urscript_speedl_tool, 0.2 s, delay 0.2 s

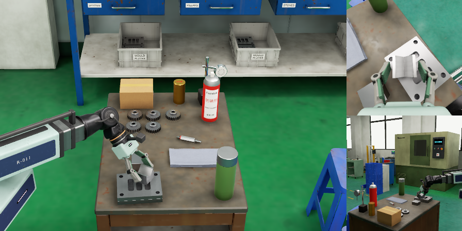R -84 1203 1350, 56 78 -30, -47 0 -88, 68. Base. Camera 1263, 1 58 81, 100 -1 0

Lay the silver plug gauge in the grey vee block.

speedl(in_tool([0.116, -0.035, -0.145, 0.03, -0.01, -0.03]), a=5)
rq_move(94)
set_base([0.000, 0.000, 0.00])
